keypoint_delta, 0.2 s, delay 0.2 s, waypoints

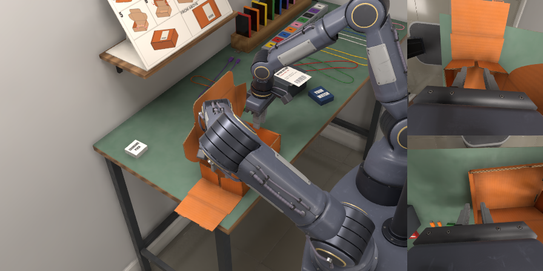R 101 955 1086, -6 100 4, -58 0 -81, 24. L -27 976 906, -1 100 1, -81 -1 59, 39. Base. Camera 1054, -5 68 74, 100 8 0

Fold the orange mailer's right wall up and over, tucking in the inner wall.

R493520491498500498498499498 L501508499498500502505499497 B500500500
